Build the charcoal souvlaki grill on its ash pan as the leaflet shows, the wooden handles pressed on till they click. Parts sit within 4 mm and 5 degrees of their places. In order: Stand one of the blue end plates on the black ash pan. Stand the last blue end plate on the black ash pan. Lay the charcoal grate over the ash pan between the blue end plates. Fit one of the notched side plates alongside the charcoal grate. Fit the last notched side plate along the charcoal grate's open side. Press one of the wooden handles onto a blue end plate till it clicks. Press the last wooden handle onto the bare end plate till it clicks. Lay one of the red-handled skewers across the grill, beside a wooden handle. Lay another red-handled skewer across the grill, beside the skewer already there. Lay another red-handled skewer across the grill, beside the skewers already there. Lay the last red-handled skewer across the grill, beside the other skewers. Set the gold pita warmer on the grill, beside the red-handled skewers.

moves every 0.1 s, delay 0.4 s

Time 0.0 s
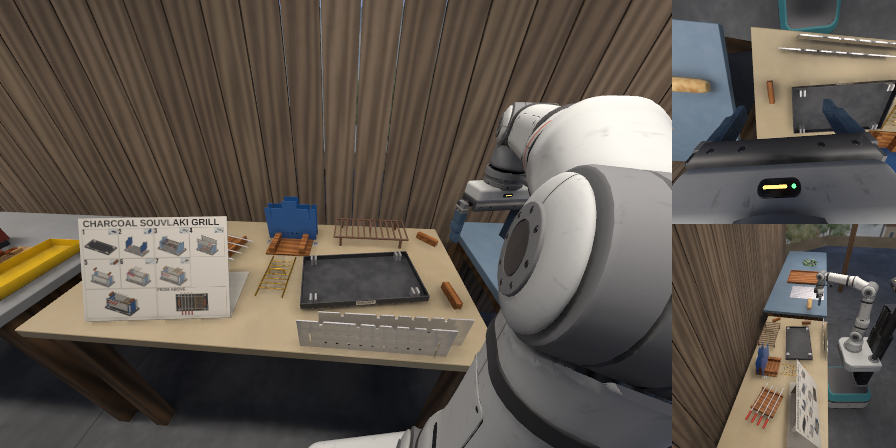C532 R578570350500600500400500491110e534516267

hold
B500500503
B499500509
B498500520
B497500534
R499500500 B496500547
B495500559
B494500571
R499500500 B494500583
B493500592
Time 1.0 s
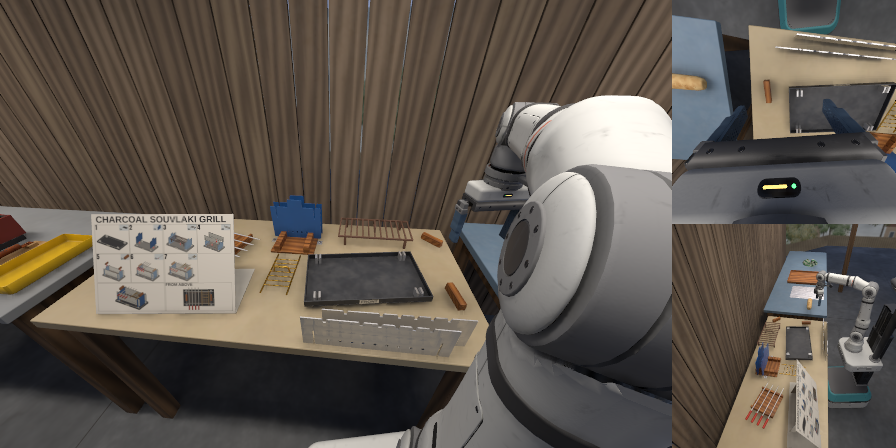C532 R578570350500600500400500491110e534516267

B493500602
B493501611
R499500501500499500500 B492500618
B492501624
B492502624
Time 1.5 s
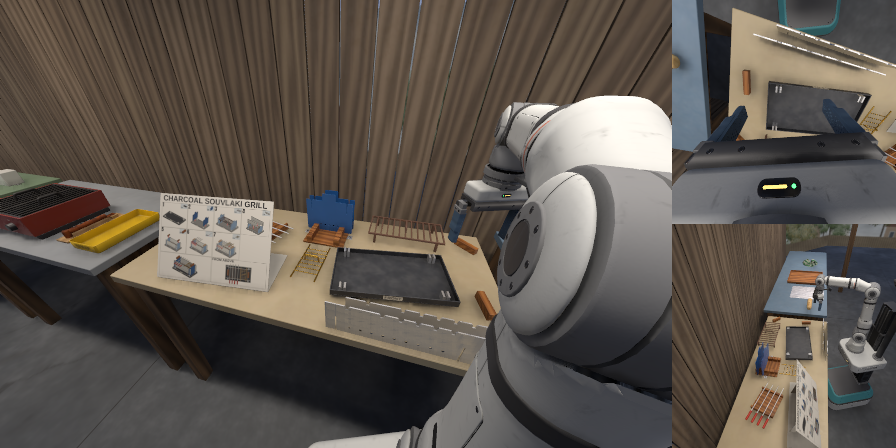C532 R577570350500600500400500491110e534516267

B491500625
R502499498 B491501627
B493503623
B490499618
B491501611
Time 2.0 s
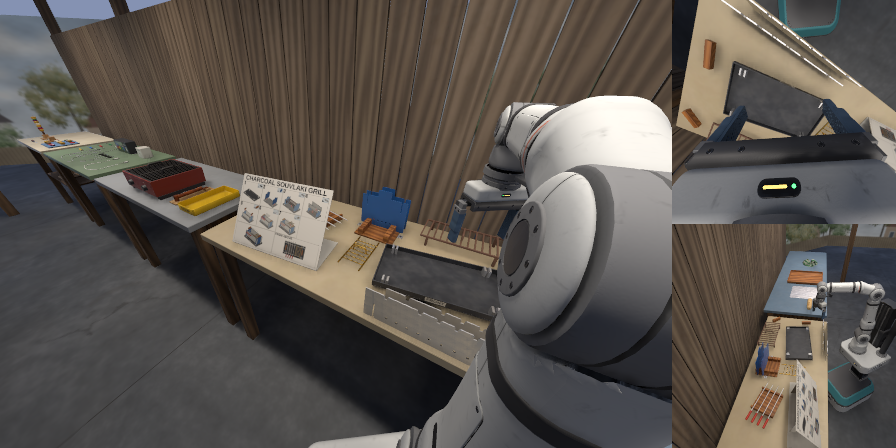C532 R577570350500600500400500490110e534516268

B492504602
R497501502 B491501595
B493503587
B496505576
B495502562
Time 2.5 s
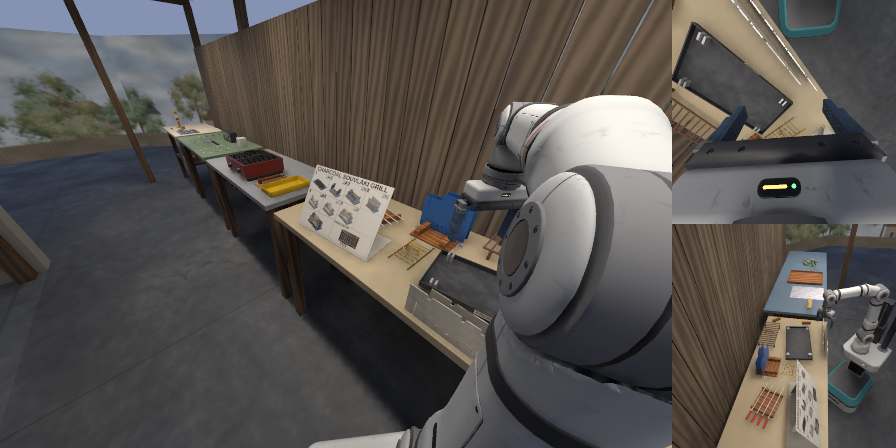C532 R578570350501600500400501490110e536516266

B495503551
R500500500500501500500 B497504539
B497503527
B500504517
R501500500 B506504510
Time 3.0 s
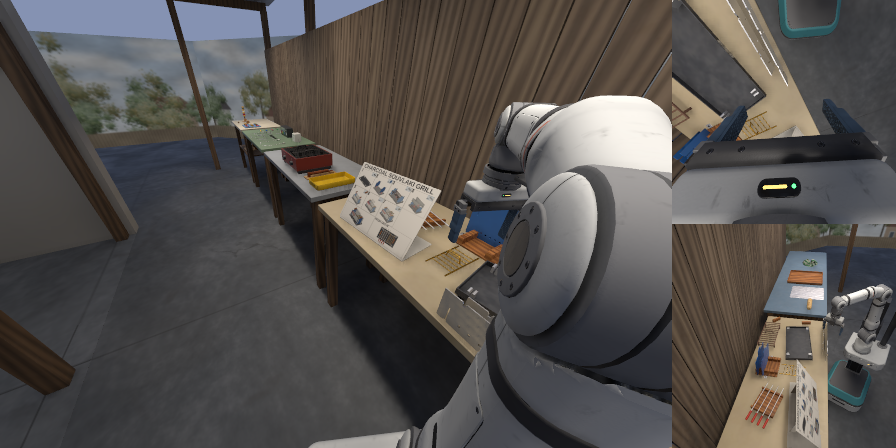C532 R577570350500600500400500490110e535516267

B515504505
B524503500
B532503494
B539502489
B545501488
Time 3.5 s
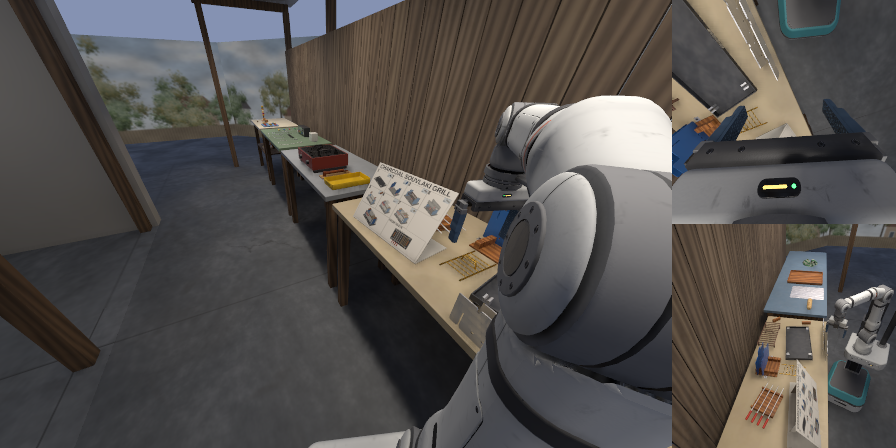C532 R578570350500600500400500491110e534516266

B550501488
B554500487
B556500487
B557499487
B557499487
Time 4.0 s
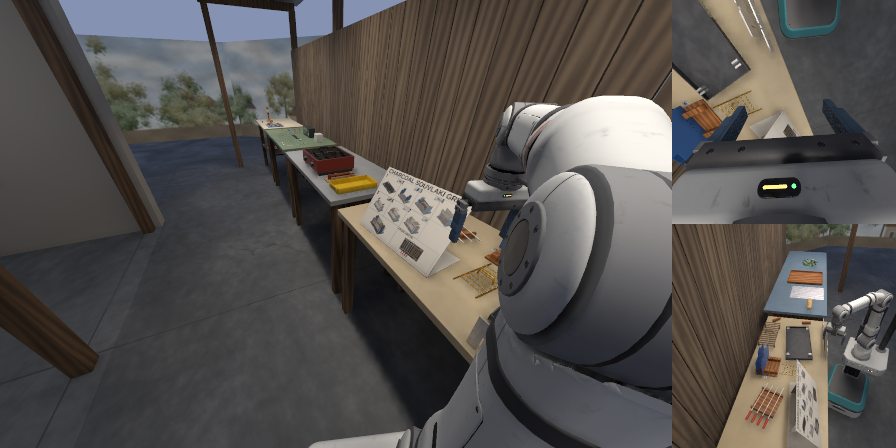C532 R578570350500600500400501491110e534516267

B555498486
B551498486
B546497487
B541497489
B534496491
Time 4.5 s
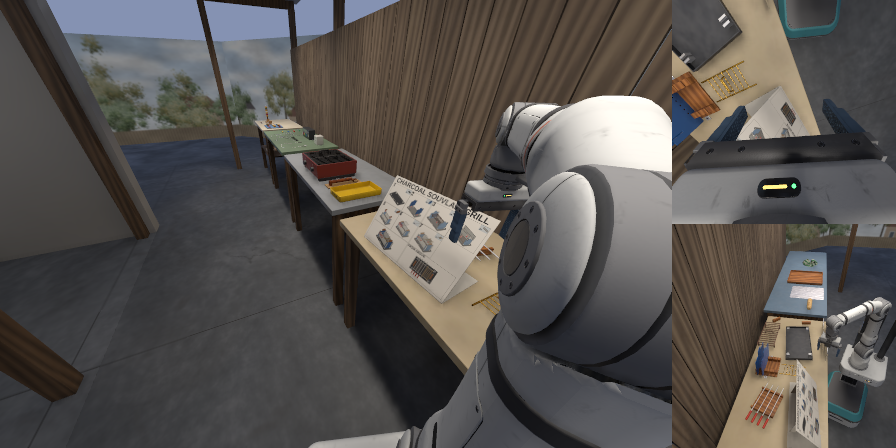C532 R578570350500600500400501491110e535516264

B526496493
B517496496
B509495499
hold
hold
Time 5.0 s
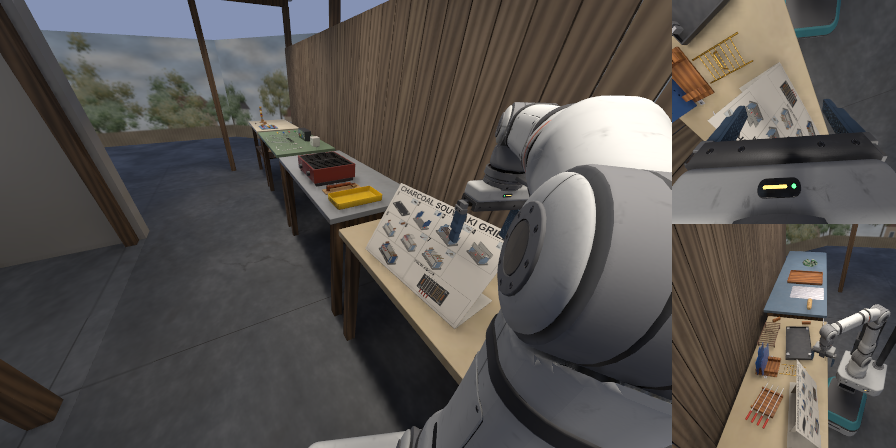C532 R578570350500600500400500491110e534516267

hold
B500500500
B500500497
B501500490
B501500479
B502500468
R501500500 B502500456
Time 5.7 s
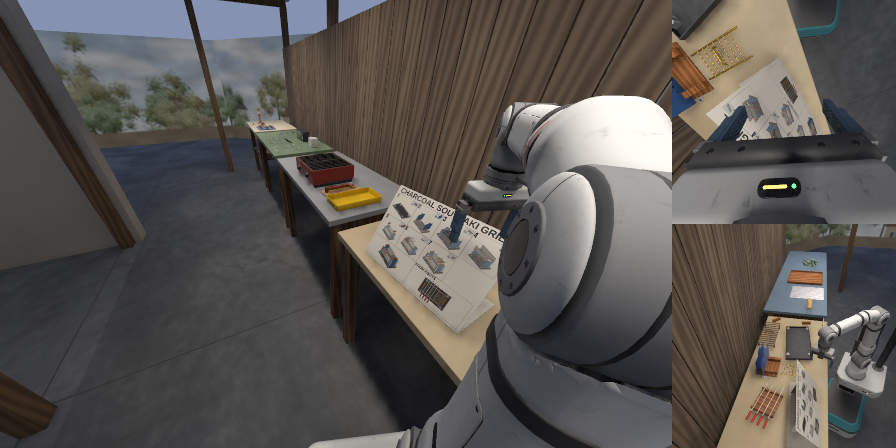C532 R578570350500600500400501491110e534516267

B503500444
R501500500 B503500433
B504499422
R501500500 B504499412
B504499404
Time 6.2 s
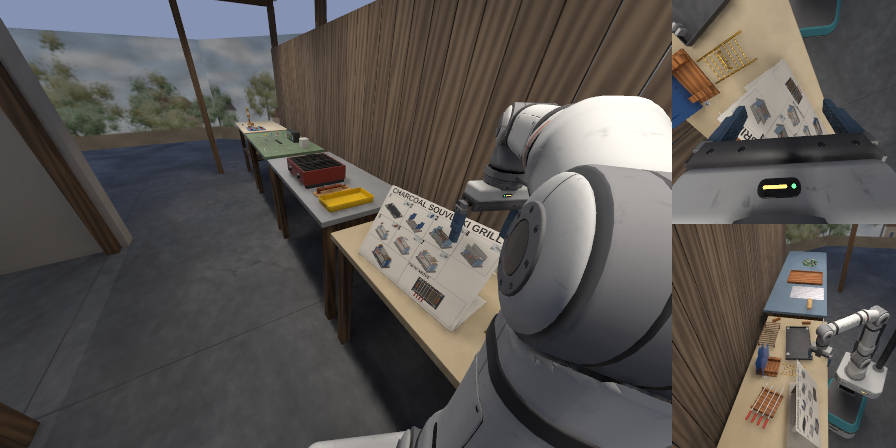C532 R578570350500600500400501491110e535516267

R500500499 B504498396
B505498388
R501501500500501500500 B505498382
B505497378
R501500500 B506495376
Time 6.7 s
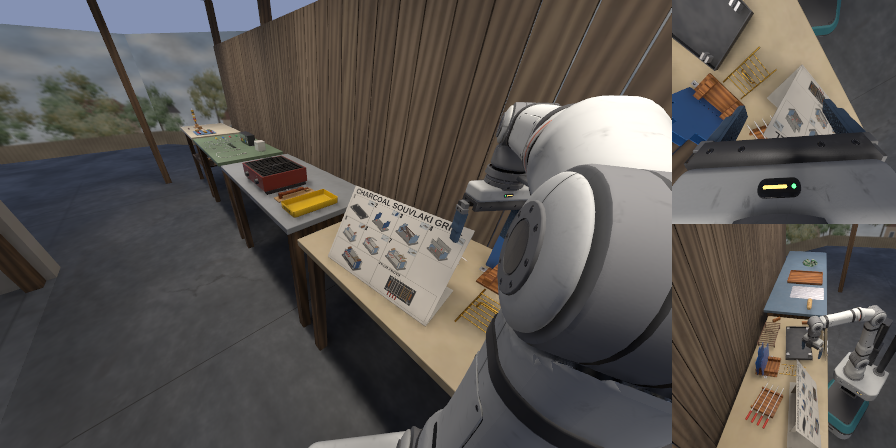C532 R578570350501600500400501491110e535516268

B505496376
B505495375
B506492383
B504494389
B502494394
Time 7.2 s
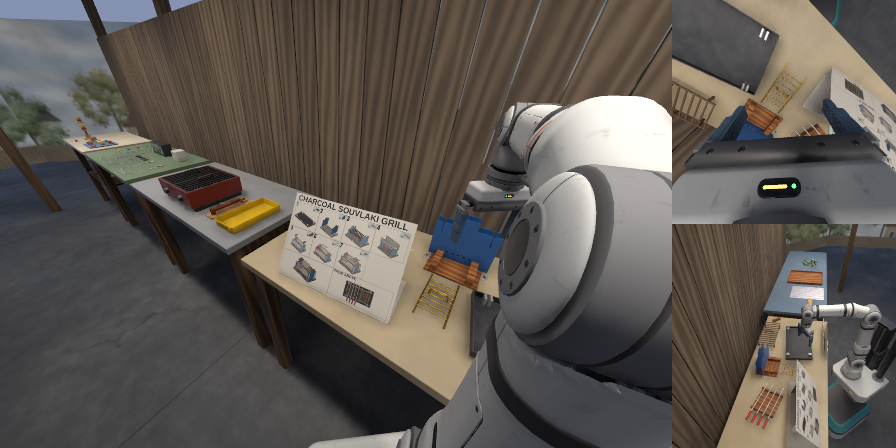C532 R579571350500600500400500492110e535516267

B504490403
B502491409
B500491415
B501488425
R502502503 B501488433
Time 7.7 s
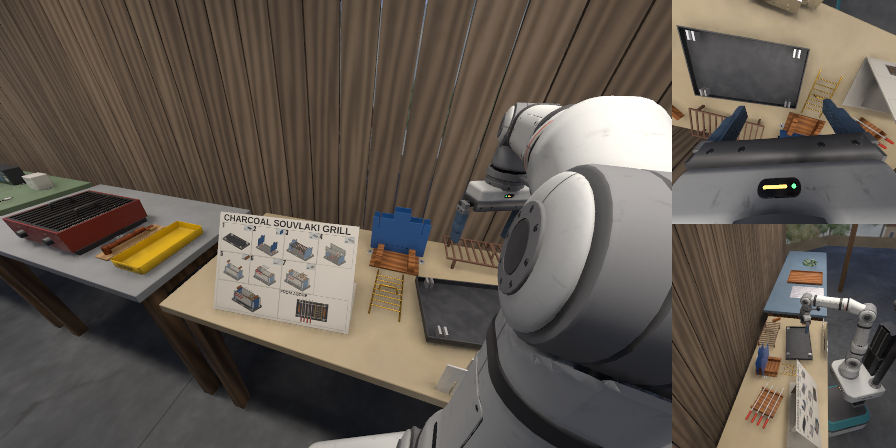C532 R579570350501600501400501492110e535516268

B499489443
B499488453
R501501501500499500500 B498487463
R500500501 B497487472
hold
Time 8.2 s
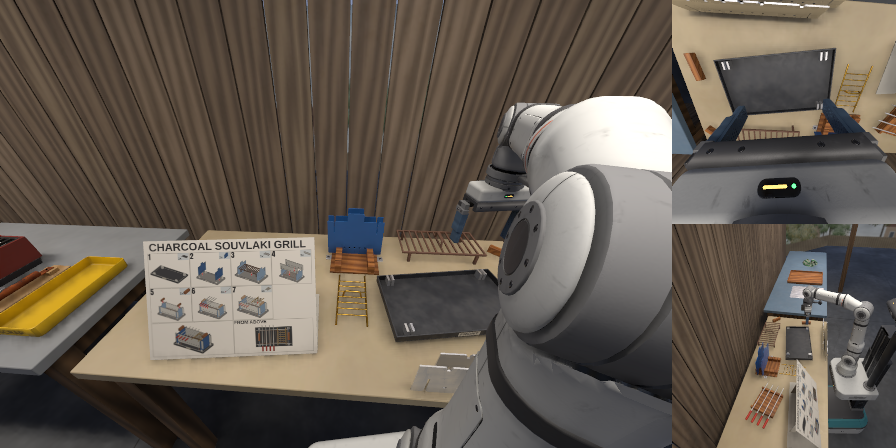C532 R578570350500600500400500492110e534516267

hold
R499501501
hold
hold
hold
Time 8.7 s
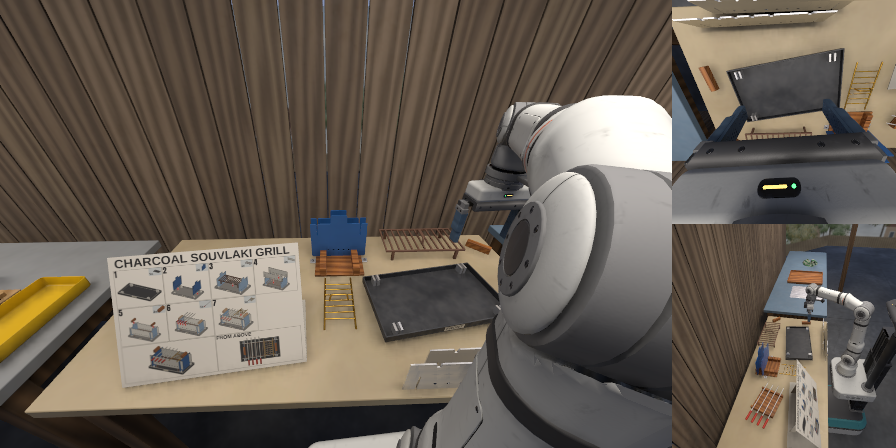C532 R578570350500600501400501491110e534516267

hold
hold
R492500507500496500460 B500500500
R482500516500492500460
R469501528500486500460
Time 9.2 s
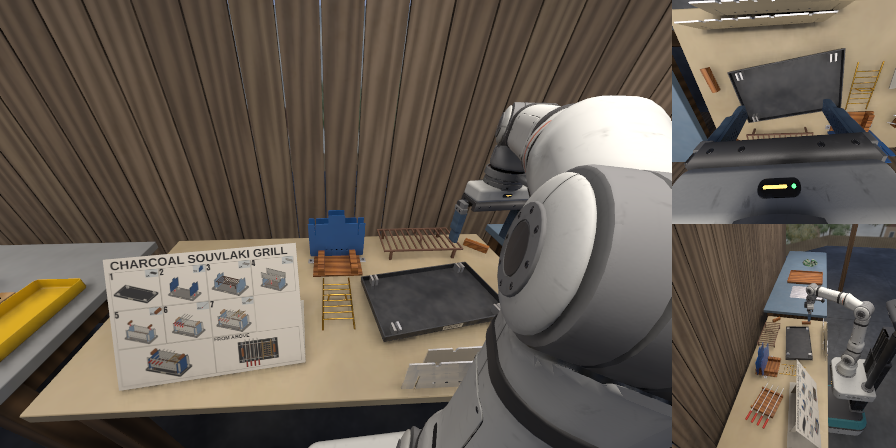C532 R578570350501600500400501491110e534516267

R460501535500481500460
R453502540500478500460
R450503544500477500460
R449503545500476501460
R449503545500476501460
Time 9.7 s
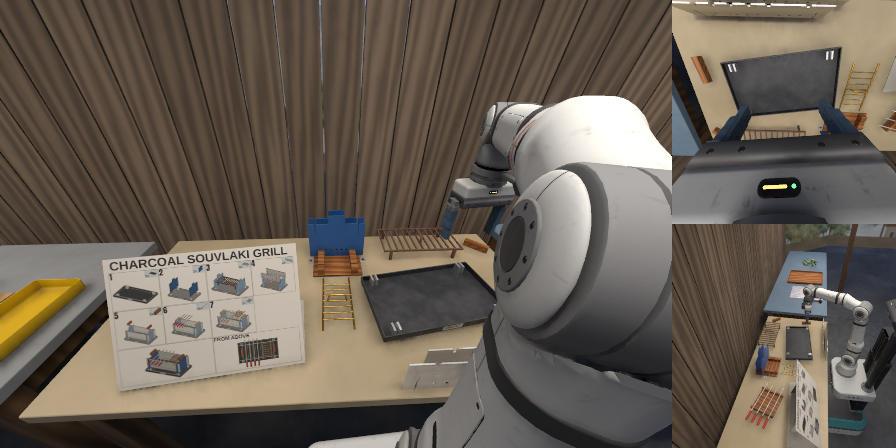C532 R567570360501600500403501474086e535517272

R449504545500476501467
R449505545501476501500
R449506545501475501500
R449508545501475501500
R449511545500474500500
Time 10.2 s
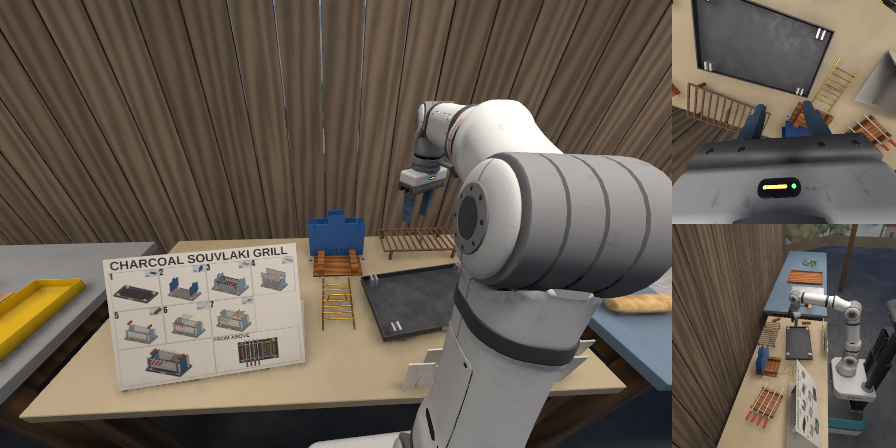C532 R544572379501600500419500441046e534520289

R450514544500474500500
R452519543500472501500
R455524540500471501500
R464528532500473501500
R473528523501477500500
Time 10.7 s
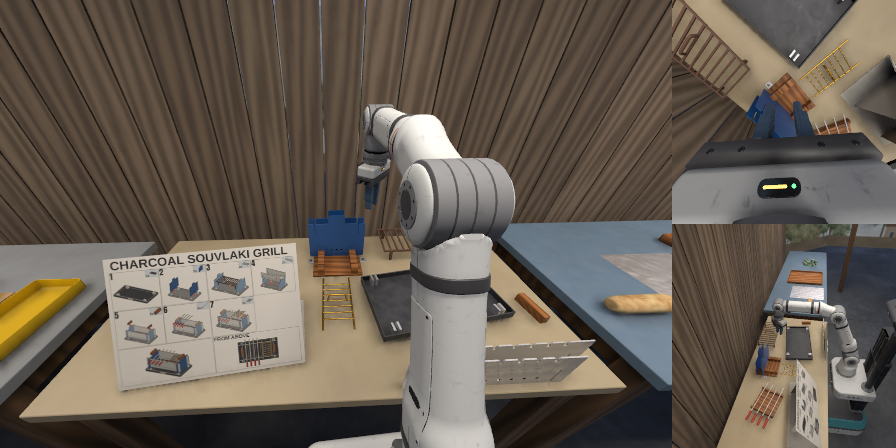C532 R519576402501600500452500412026e526529312

R484522513501483501500
R492516507501489501500
R497510503500494500500
R499506501500496500500
hold
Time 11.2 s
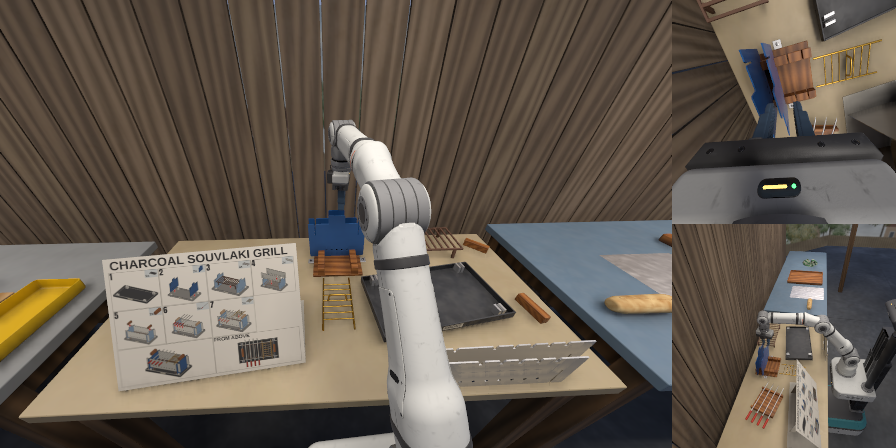C532 R499589418500600500497500400026e518541328

hold
hold
hold
hold
R499509501
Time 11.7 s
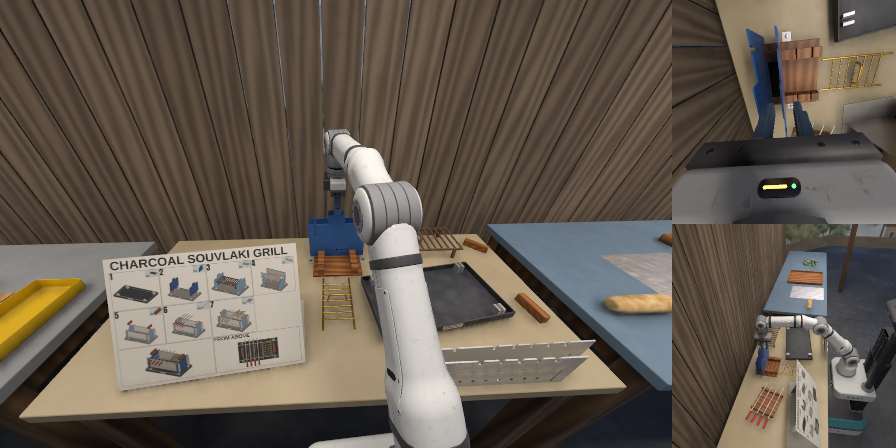C532 R498593419500600500504500400026e518542328

R497518501
R497526502
R498527501
R500522500
R500515500500500500474
R500507500
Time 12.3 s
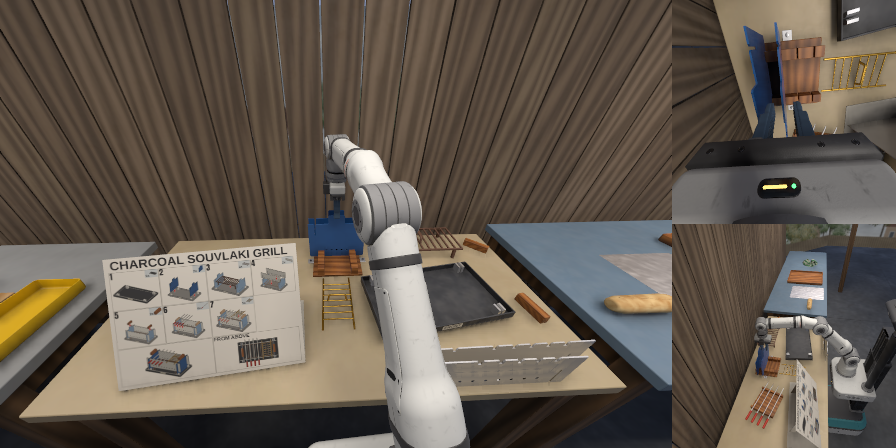C532 R498600420500600500504500400026e518542329

R500504500
hold
hold
hold
hold
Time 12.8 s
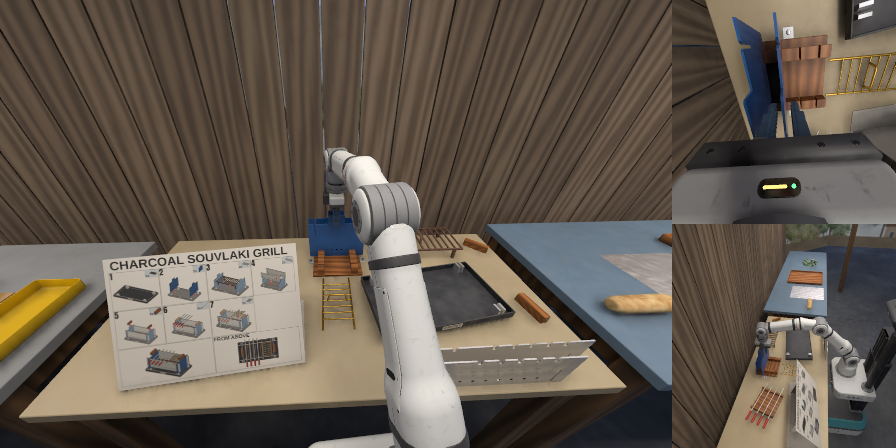C532 R497606420500600500504500400006e517543329

R500500499500500500500
hold
hold
hold
R500492499
R500483499
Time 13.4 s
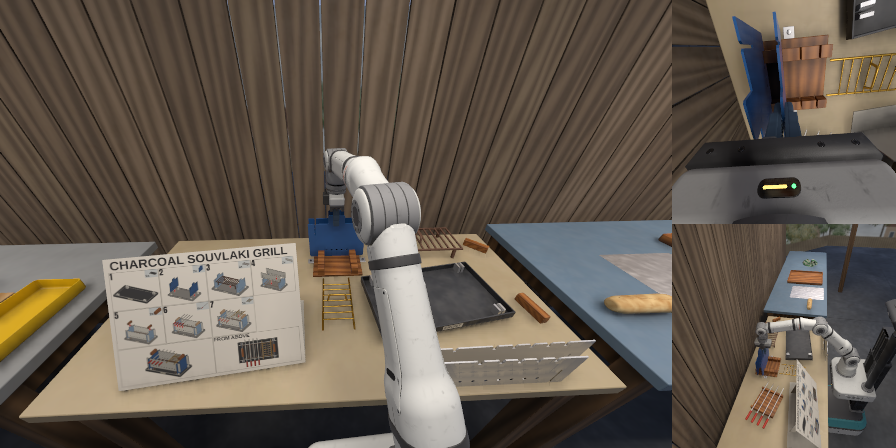C532 R497606420500600500504500400003e517542329

R500472499
R501465498500501500500
R503459494500507500500
R507457489500514500500
R511462482500522500500
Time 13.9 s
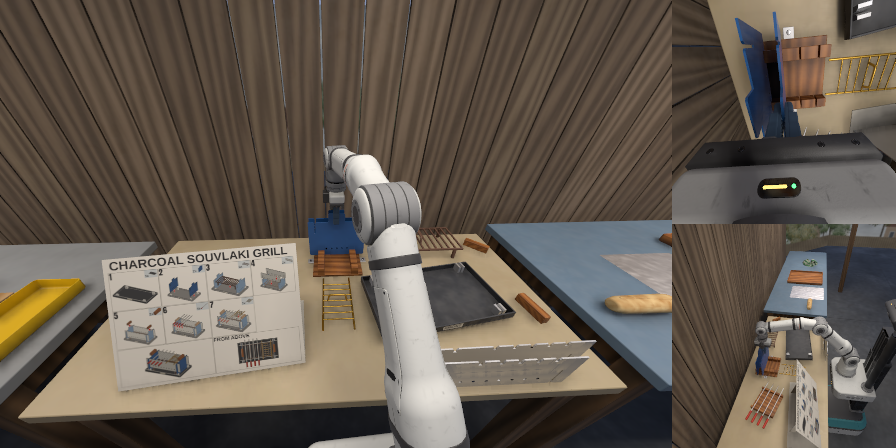C532 R497600420500600500504500400003e518542328

R514469476500527500500
R517476471500529500500
R520478467500529499500
R523481461500529499500
R526484456500529500500
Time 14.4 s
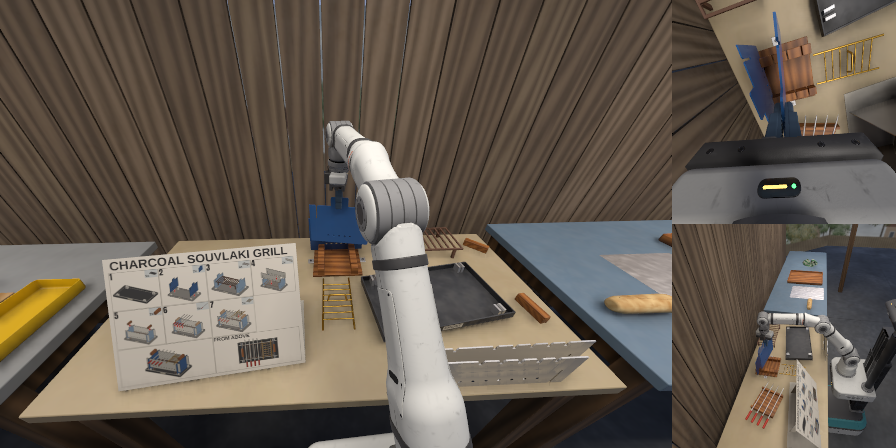C532 R501584413500600499476499403003e520537323

R529488451500527500500
R532492447500526500500
R532498446500524499500
R532504446500523500500
R531512448499522500500
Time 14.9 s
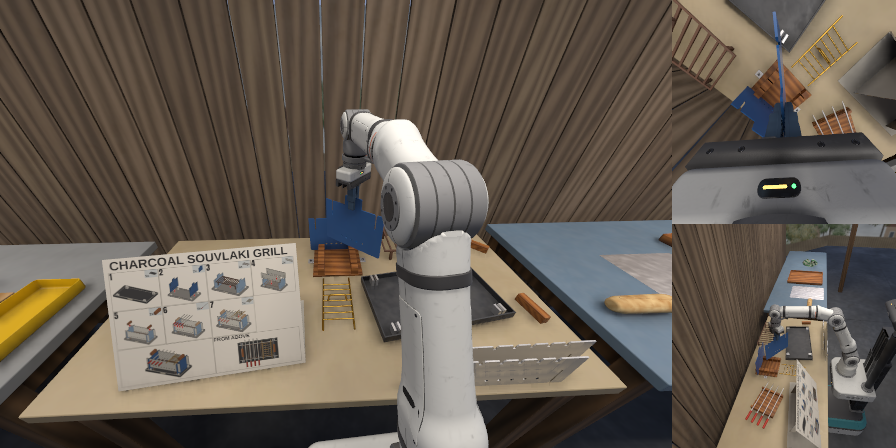C532 R513577394500600500432500427003e526524301

R529519452499522500500
R523523460499520499500
R517524470499517499500
R510522483499513500500
R505517491499509500500
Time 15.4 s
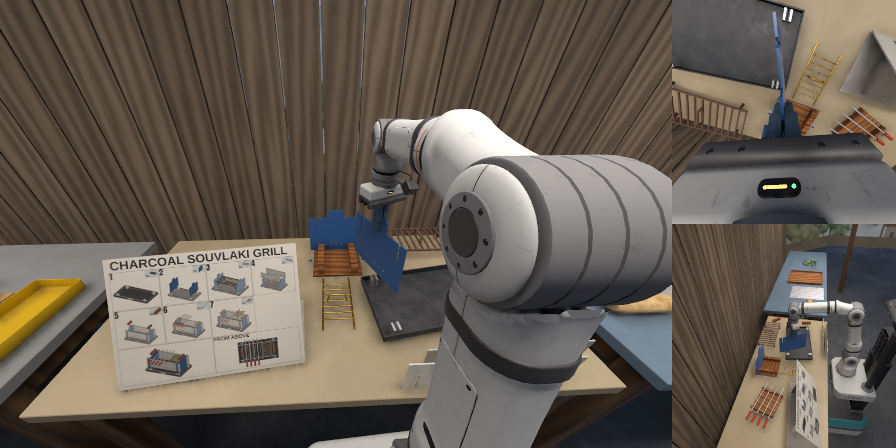C532 R530583366500600500407500463003e531517275

R502510496500505500500
R501506498500503500500
hold
hold
hold
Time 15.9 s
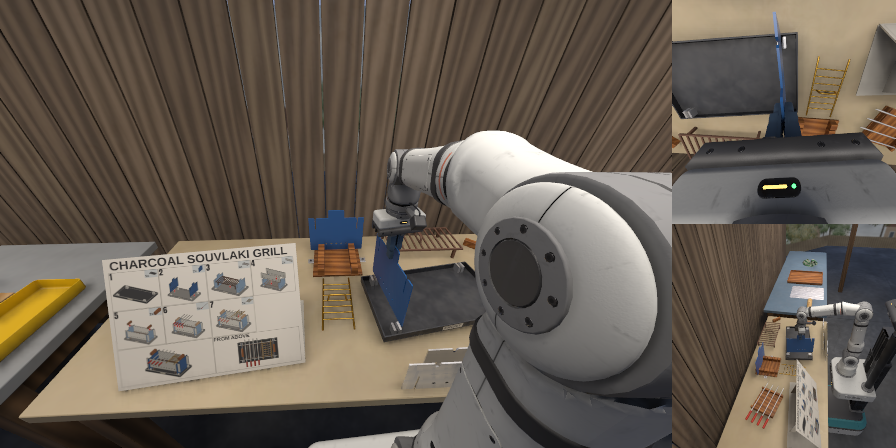C532 R534593359500600500402500481003e532516267

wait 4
R500499500
R500501502
R500502503
R500502503
R500502502
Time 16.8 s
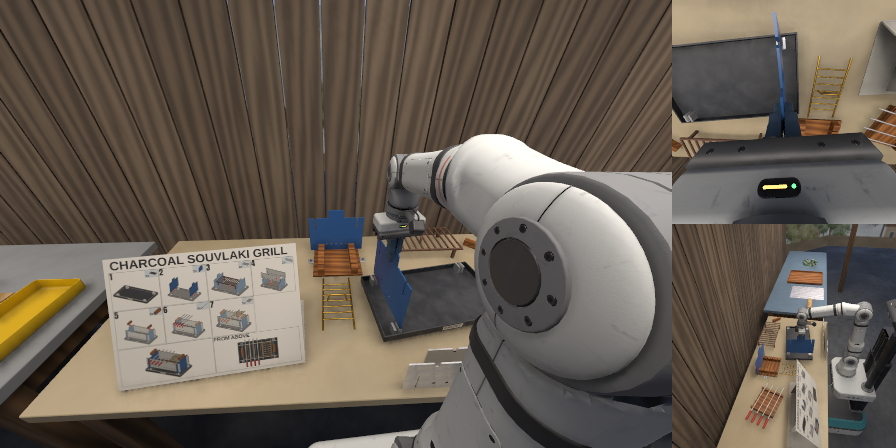C532 R534594359500600500402500481003e532516268

R499503501
R499503501
R500503500
R501503499
R500504499
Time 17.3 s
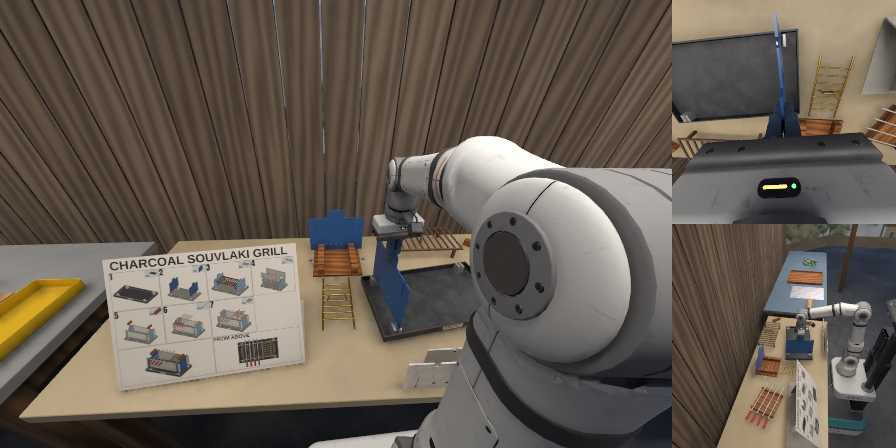C532 R534596361500600500402500481003e532516270

R500503500
R500504500
R500503500
R500503499
R500503499
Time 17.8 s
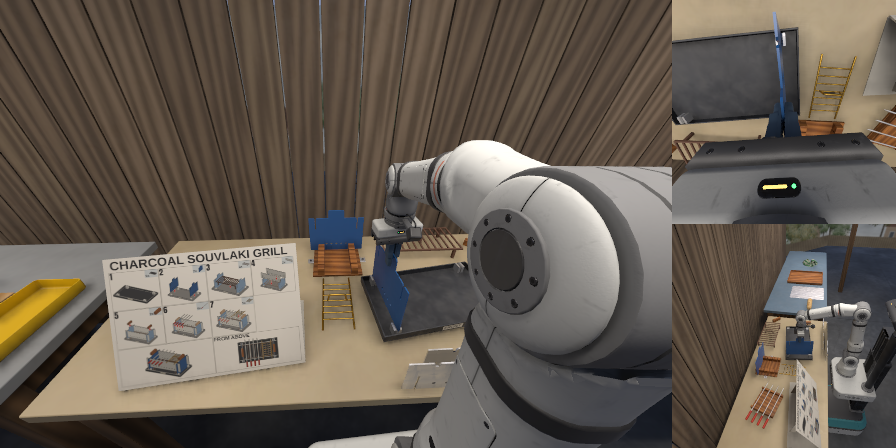C532 R534599361500600500402500481003e532516271

R500503499
R500503500
R500503500
R500504499
R500503499
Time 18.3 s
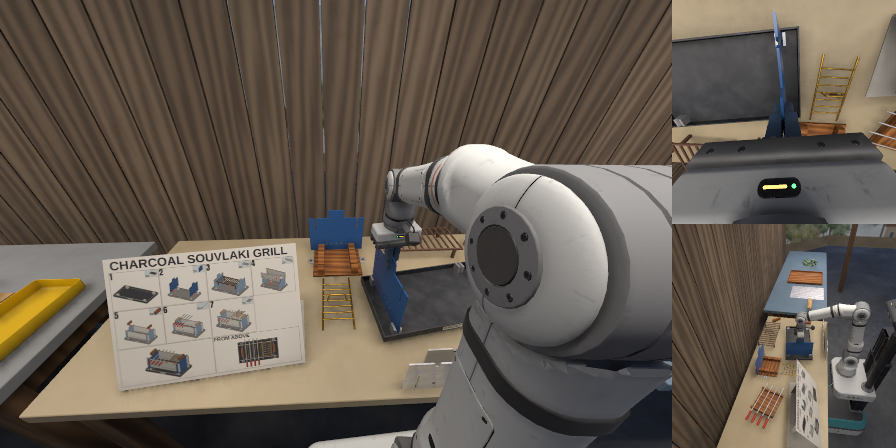C532 R534602361500600500402500481003e532517271

R500503499
R500497500
hold
hold
hold
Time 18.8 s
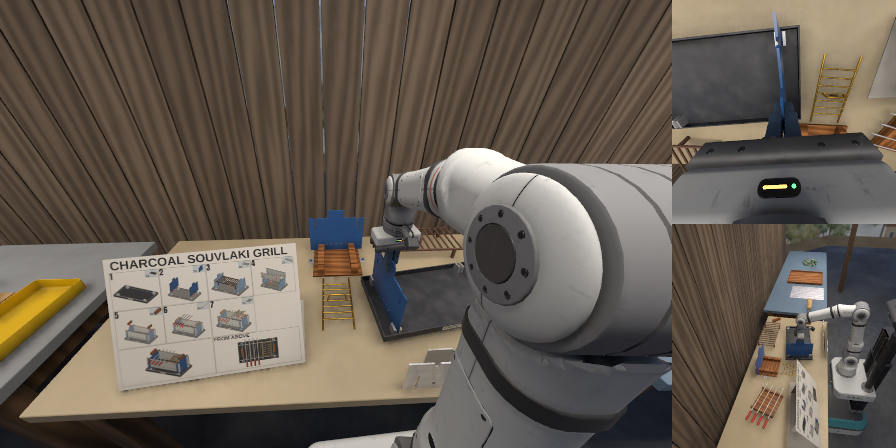C532 R534604361500600500402500481003e532517272

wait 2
R500499499500500500510
R500499499500500500505
R500497500
R500493500
R500491500
